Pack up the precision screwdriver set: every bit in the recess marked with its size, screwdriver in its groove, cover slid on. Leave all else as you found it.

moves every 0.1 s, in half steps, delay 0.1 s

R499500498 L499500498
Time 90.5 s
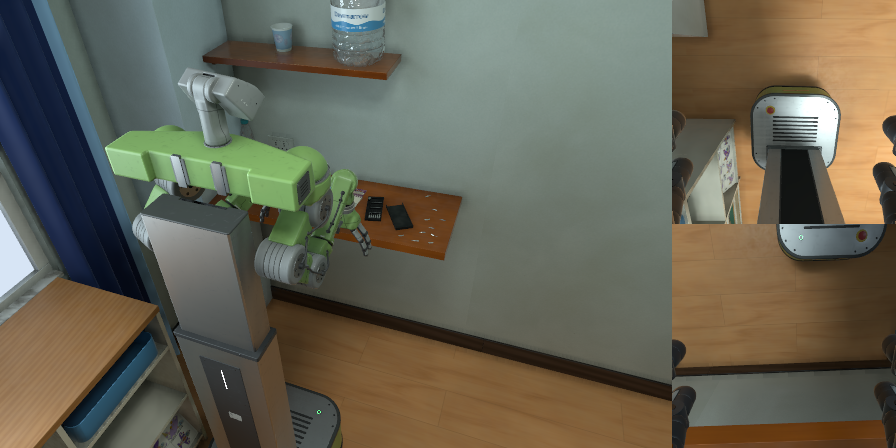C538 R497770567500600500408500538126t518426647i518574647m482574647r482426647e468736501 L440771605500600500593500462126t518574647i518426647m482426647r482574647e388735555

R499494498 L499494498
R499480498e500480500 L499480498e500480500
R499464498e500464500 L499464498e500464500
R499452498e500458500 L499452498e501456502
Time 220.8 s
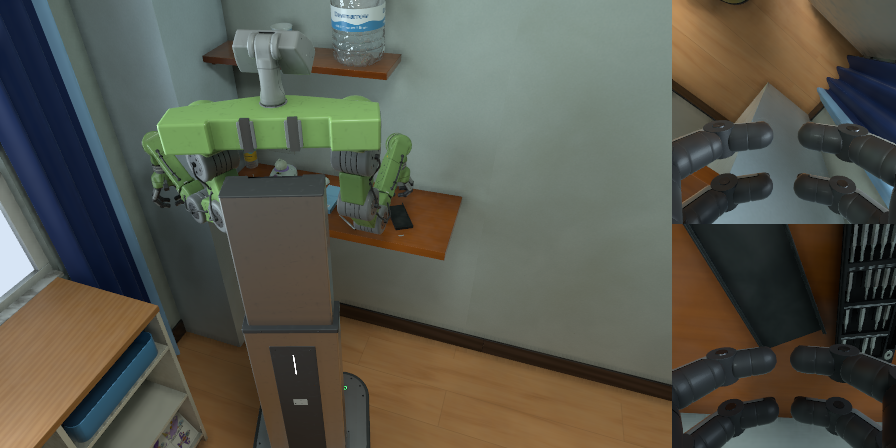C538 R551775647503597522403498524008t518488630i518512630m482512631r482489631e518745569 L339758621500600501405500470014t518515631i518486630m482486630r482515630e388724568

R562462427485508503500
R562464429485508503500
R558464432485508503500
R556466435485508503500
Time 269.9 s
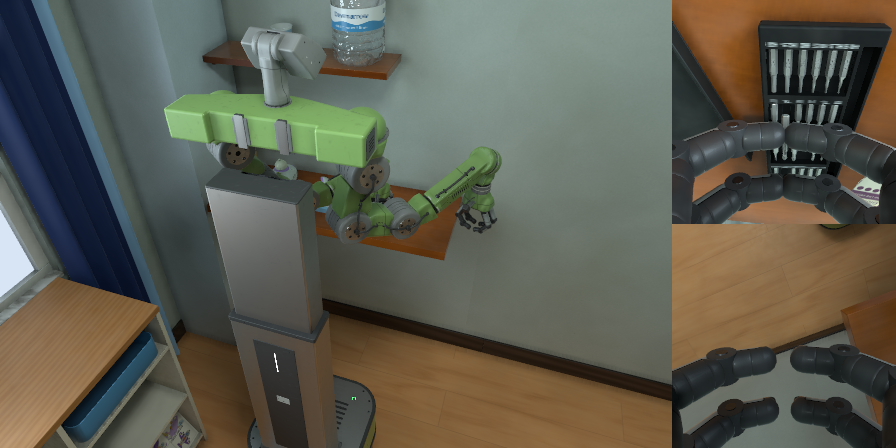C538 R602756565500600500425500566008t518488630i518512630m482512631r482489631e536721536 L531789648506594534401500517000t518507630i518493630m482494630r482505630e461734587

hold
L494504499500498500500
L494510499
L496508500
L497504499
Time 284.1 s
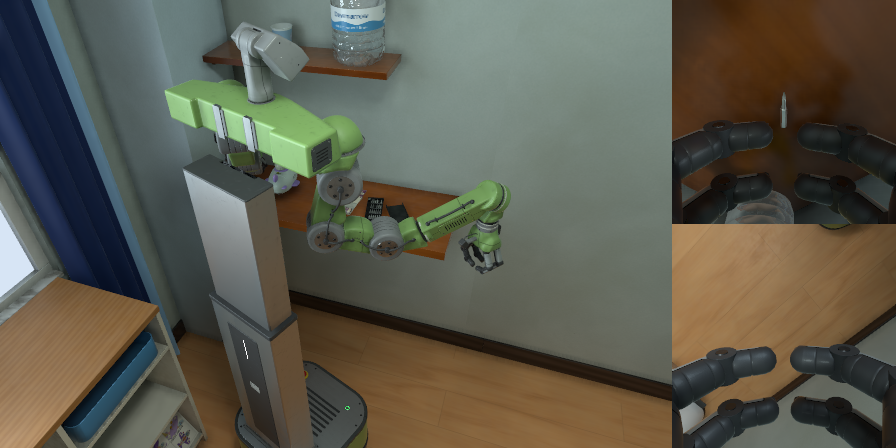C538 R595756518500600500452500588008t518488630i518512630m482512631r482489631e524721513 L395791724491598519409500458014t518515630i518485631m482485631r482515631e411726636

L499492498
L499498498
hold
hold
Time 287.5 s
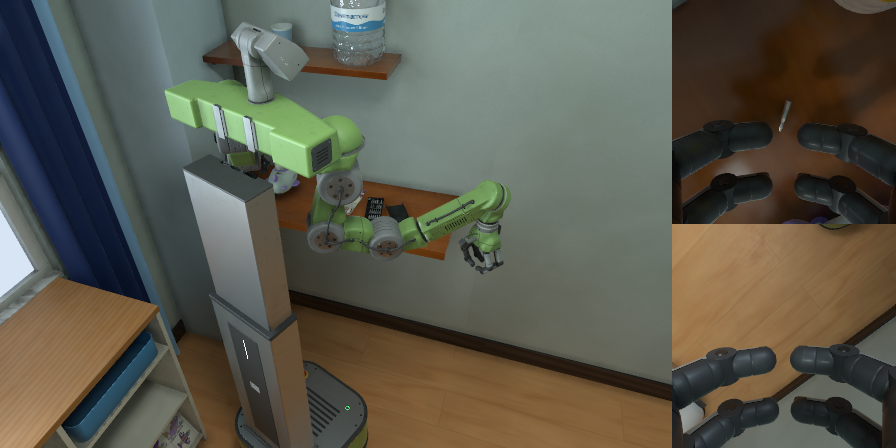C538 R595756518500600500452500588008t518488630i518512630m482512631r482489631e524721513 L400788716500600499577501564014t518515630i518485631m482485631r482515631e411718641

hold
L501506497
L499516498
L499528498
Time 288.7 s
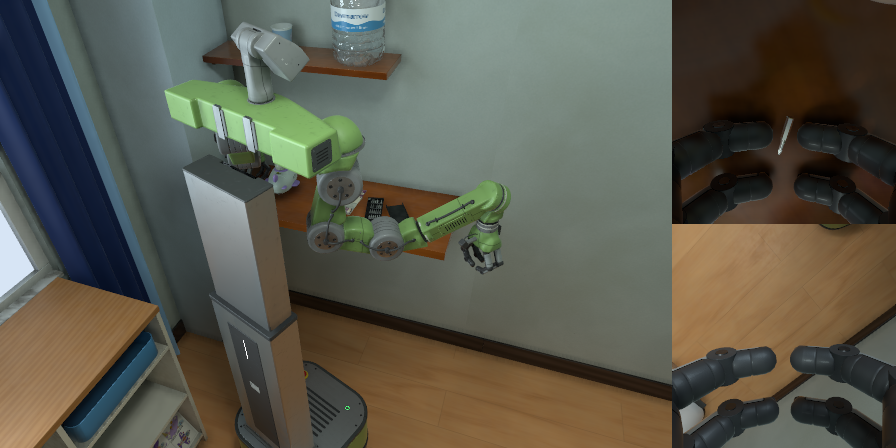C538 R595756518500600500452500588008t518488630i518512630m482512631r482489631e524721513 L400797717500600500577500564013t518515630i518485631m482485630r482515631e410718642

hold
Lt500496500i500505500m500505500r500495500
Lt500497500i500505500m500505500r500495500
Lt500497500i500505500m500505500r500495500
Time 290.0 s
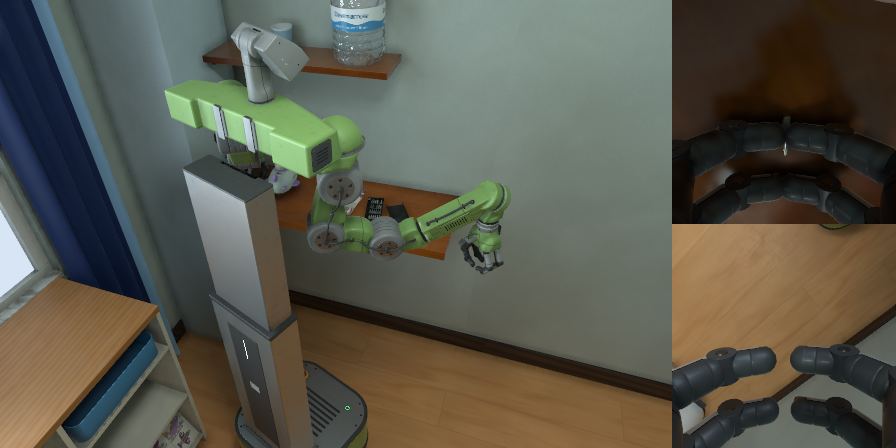C538 R595756518500600500452500588008t518488630i518512630m482512631r482489631e524721513 L400797717500600500577500564000t518508630i518493630m482494630r482506630e410719641

L501452497503488501500
L502416496504476500500
L506388491505462497500
L513376491505456497500
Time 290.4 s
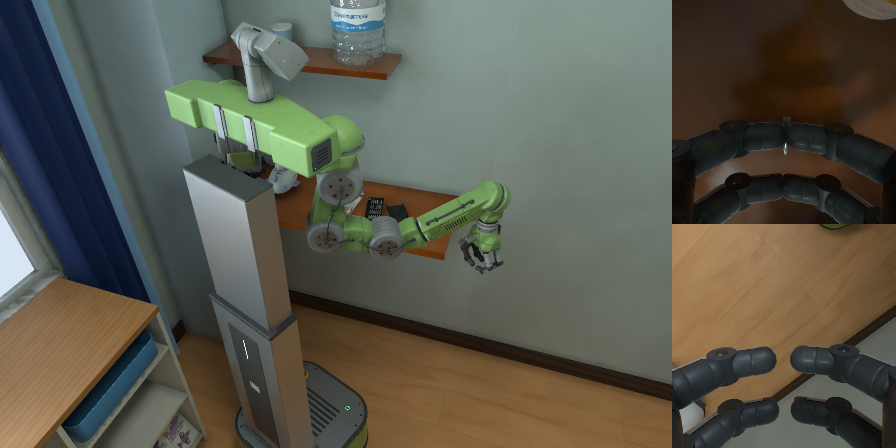C538 R595756518500600500452500588008t518488630i518512630m482512631r482489631e524721513 L401787716500600502570498572000t518508630i518494630m482494630r482506630e411720638

L525378486505454497500
L546392480505456497500
L570410472504456495500
L590444463503456493500
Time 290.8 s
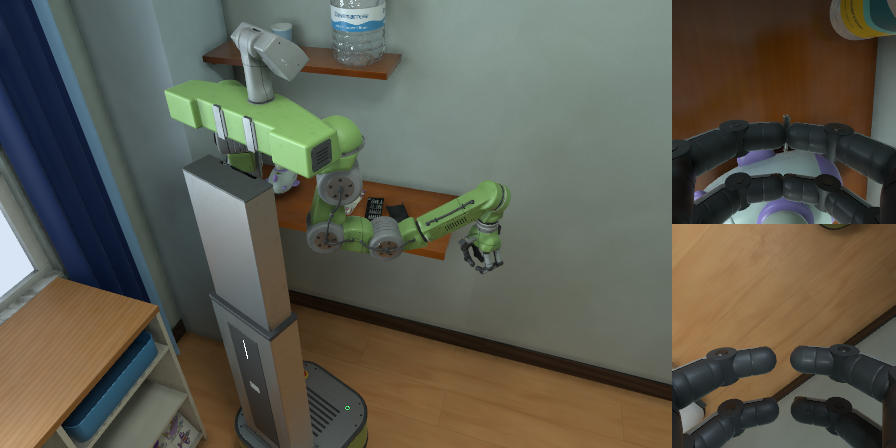C538 R595756518500600500452500588008t518488630i518512630m482512631r482489631e524721513 L406761714501600508542492590000t518508630i518494630m482494630r482506630e414718634

L606474458503456493500
L614492452503456493500
L616498451503456493500
L614502452505456492500
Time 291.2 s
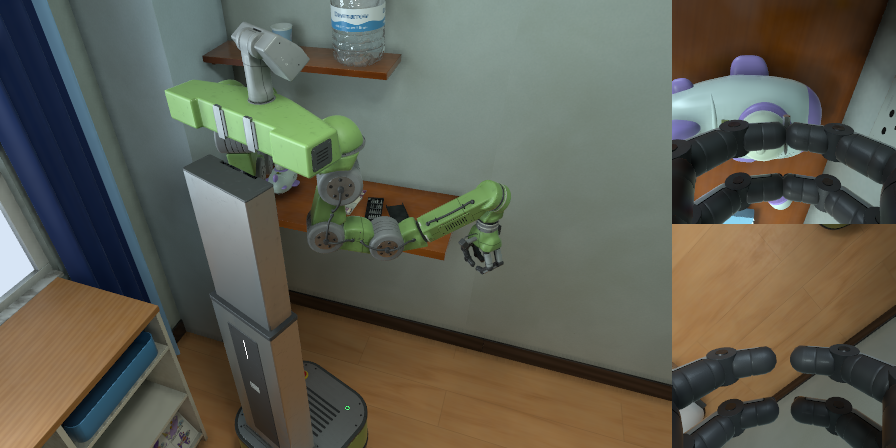C538 R595756518500600500452500588008t518488630i518512630m482512631r482489631e524721513 L429754705502599513510487599000t518508630i518494631m482494630r482506630e423722627

L614504455503456491500
L611512454503456491500
L611520454503456491500
L609530456505458490500
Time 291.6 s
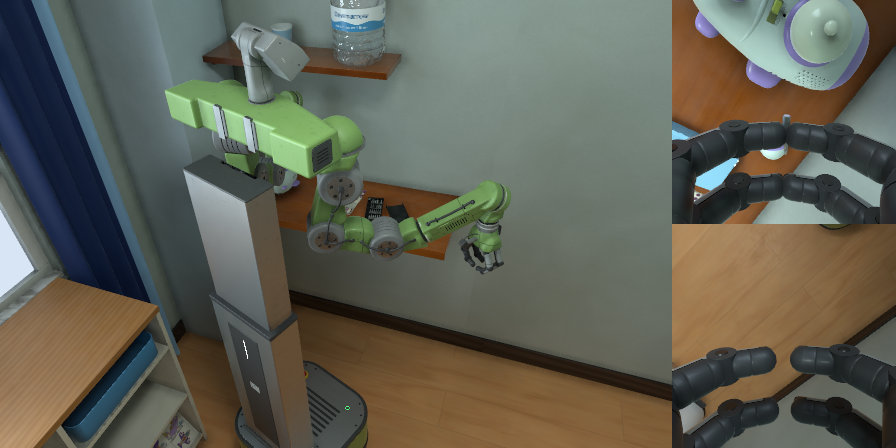C538 R596756518500600500452500588008t518488630i518512630m482512631r482489631e524721513 L451754697502599517480484597000t518508630i518494631m482494630r482506630e433729619

L606538458504458488500
L603540457504456488500
L605540456506456487500
L605540456506458487500
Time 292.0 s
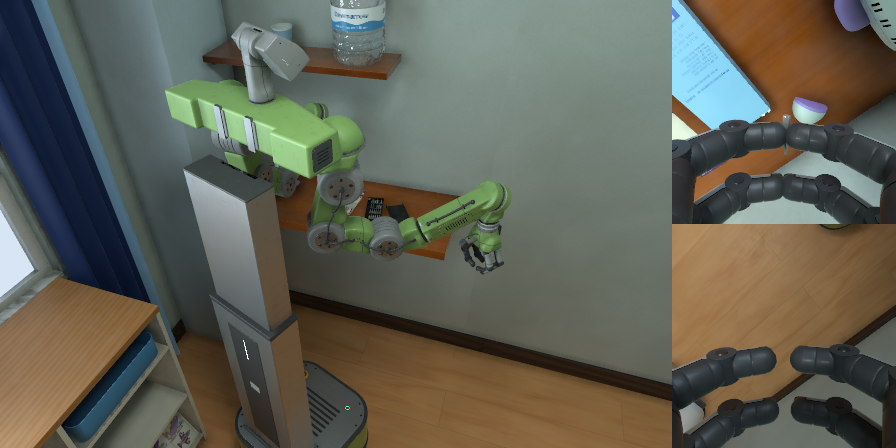C538 R596756518500600500452500588008t518488630i518512630m482512631r482489631e524721513 L478763686502598522444483581000t518508630i518494631m482494630r482506630e441735613

L605542456505458485500
L606542458505458485500
L604540459505456485500
L603540457505456485500
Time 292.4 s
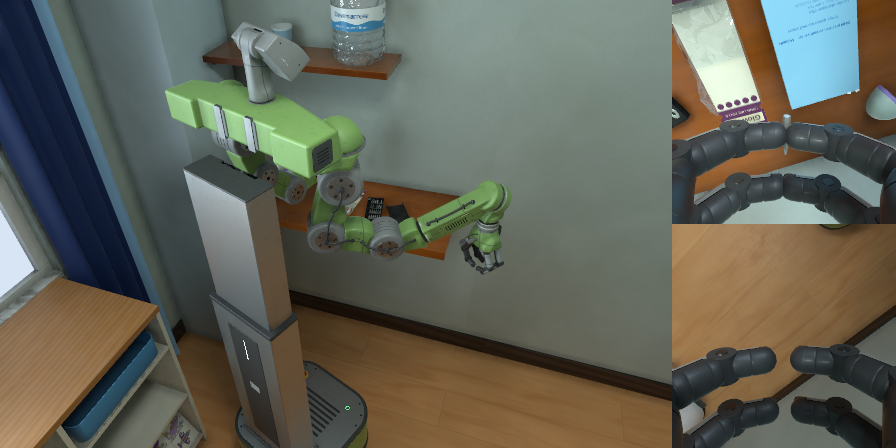C538 R596756518500600500452500588008t518488630i518512630m482512631r482489631e524721513 L502772677503596527420486559000t518508630i518494631m482494630r482506630e450738608

L603542457505458482500
L598546460505460482500
L589546464504464483500
L556542476504474488500
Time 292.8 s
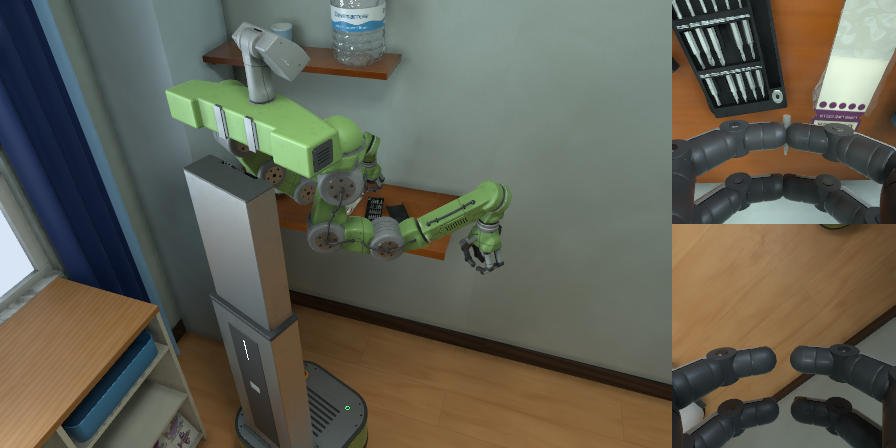C538 R596756518500600500452500588008t518488630i518512630m482512631r482489631e524721513 L526782668504595532405494529000t518508630i518494631m482494630r482506630e461735605

L522534490502486492500
L502518499
L496504500
hold
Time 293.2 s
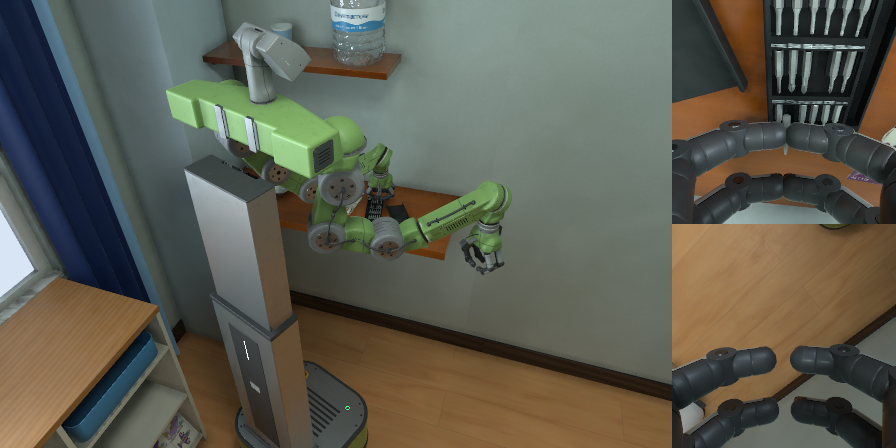C538 R596756518500600500452500588008t518488630i518512630m482512631r482489631e524721513 L534790665505594534401499516000t518508630i518494631m482494630r482506630e465734604

L496498500502500499500
Li500508495
hold
L497504502
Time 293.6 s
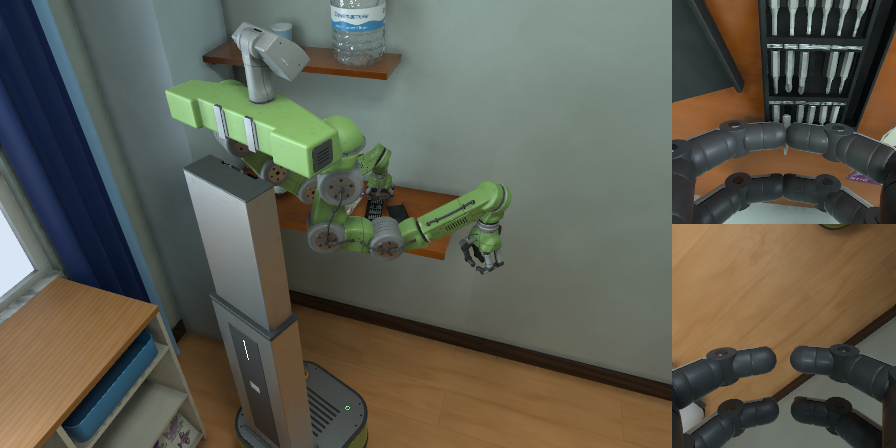C538 R596756518500600500452500588008t518488630i518512630m482512631r482489631e524721513 L534790665505594534401500516000t518508630i518494631m482494630r482506630e464734603

L494508502499498498500
L494506502
L496504500
L496502498
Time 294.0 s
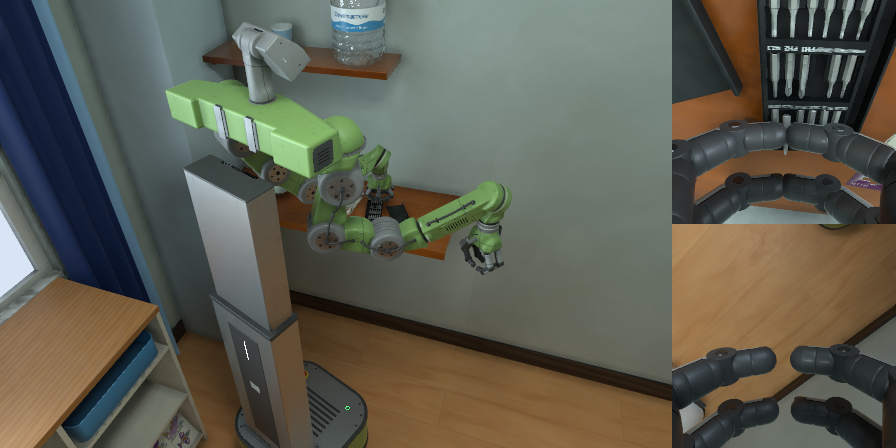C538 R596756518500600500452500588008t518488630i518512630m482512631r482489631e524721513 L534791665505594534401500516000t518508630i518494631m482494630r482506630e464734603

L497500495t500496498i500506496m500506497r500495497
Lt500499500i500502499m500502499r500498499
Lt500501500i500499500m500499500r500501500
Lt500502500r500501500
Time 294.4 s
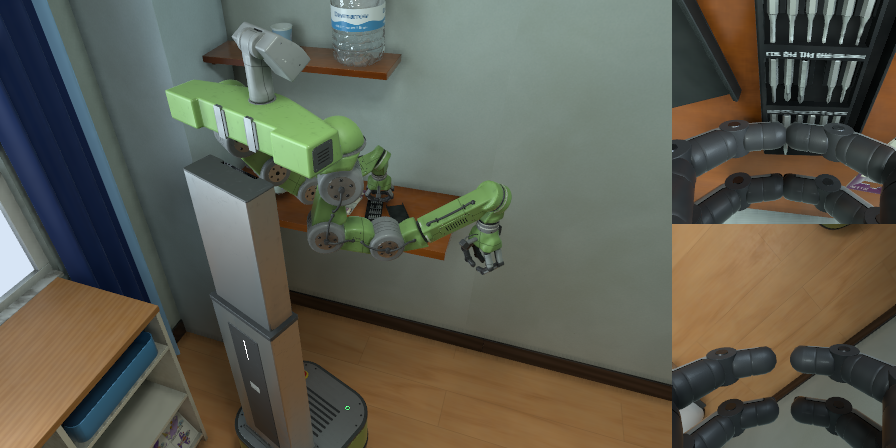C538 R596756518500600500452500588008t518488630i518512630m482512631r482489631e524721513 L533792665506594534401500516000t518508630i518494631m482494630r482506630e464735603

Lt500502500i500498500m500498500r500502500
Lt500504500i500495500m500496500r500504500
Lt500502500r500504500
hold
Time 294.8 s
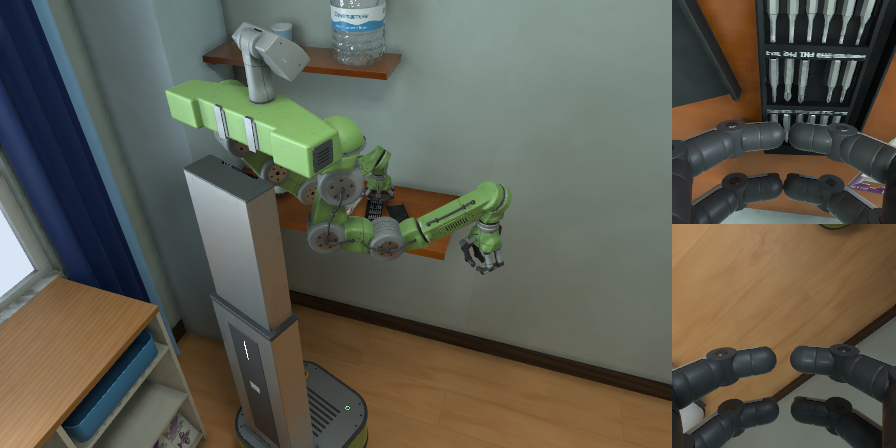C538 R596756518500600500452500588008t518488630i518512630m482512631r482489631e524721513 L533792665506594534401500516003t518510631i518491631m482491630r482508630e464735603

Lm500498500r500502500
hold
Lt500501500
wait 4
L496500500
hold
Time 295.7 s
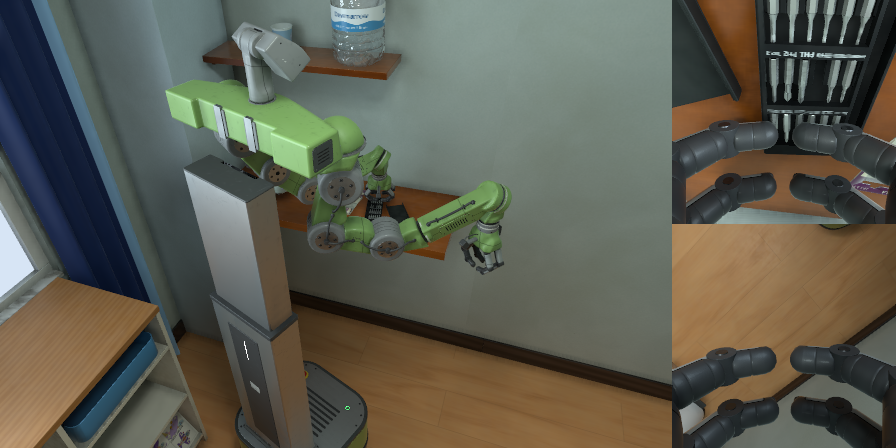C538 R596756518500600500452500588008t518488630i518512630m482512631r482489631e524721513 L533792665506594534401500516008t518512630i518488631m482488630r482512630e464735603

L496498500
hold
hold
R488500510500498500500t500497500i500503500m500503500r500497500 L492478498498504501500
R479504526500494500500t500494500i500506500m500506500r500494500e481498507 L479458497498508504500
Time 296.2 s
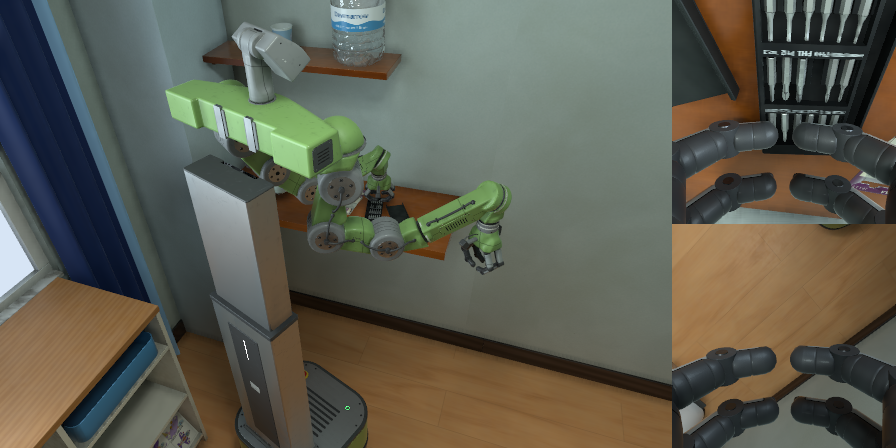C538 R596756518500600500452500587008t518488630i518512630m482512631r482488631e524721513 L533791665505594533401500516008t518512630i518488631m482488630r482512630e464735603

R473510546500486500500e476496511 L443448496493518507500
R470514564500478500500e476498515 L406448494488526510500
R468514573500476500500e479498516 L388454492486528511500
R467514574502476499500e481496515 L383462492486530511500
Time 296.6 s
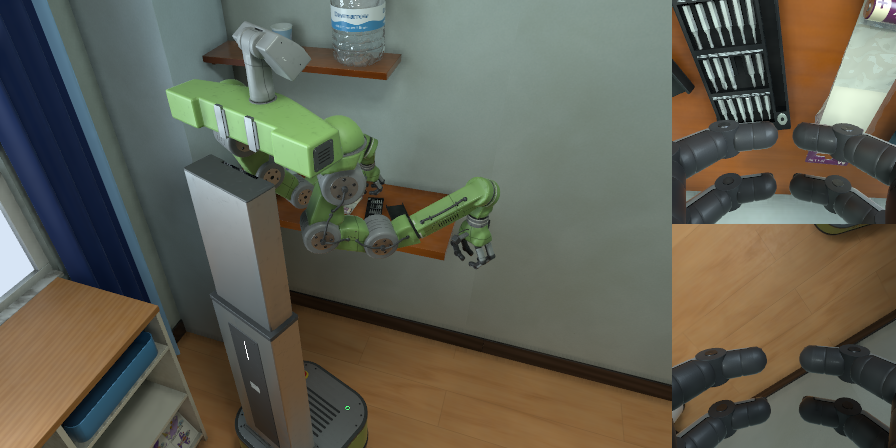C538 R590759530500600500441500581019t518482630i518517630m482517631r482483631e519721515 L519780663505596527405496531008t518512630i518488631m482488630r482512630e457738602

R466516572502476499500e481502515 L382466490486530511500
R466514569500474500500 L384466489486530511500
R462514567500474500500 L384466489485530510500
R460514567502476499500 L386466490485530510500e453476490
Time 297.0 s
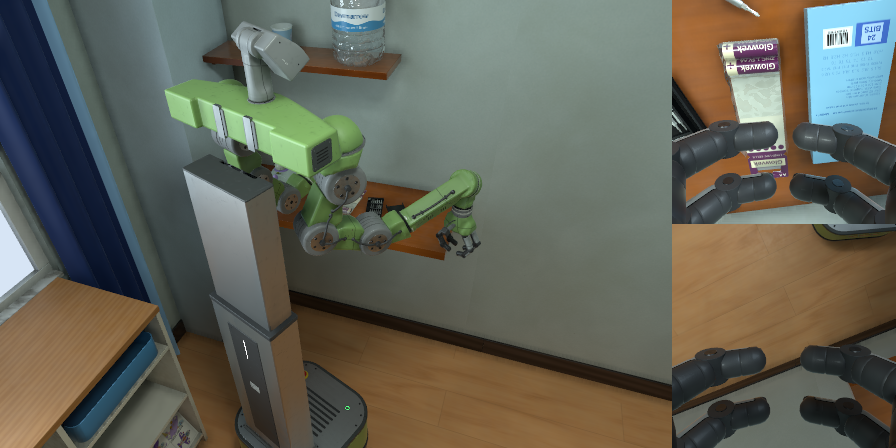C538 R583762546500600499427501568020t518482630i518518630m482518631r482483631e514721519 L493772661504599517415495553008t518512630i518488631m482488630r482512630e444742600

R456512564503476501500 L392468491485528510500e454456484
R452512562501476502500 L399470491485526507500e459446481
R448512560500474500500 L415474493489522505500e465446482
R447512558502474499500 L426478496492518505500e473450484
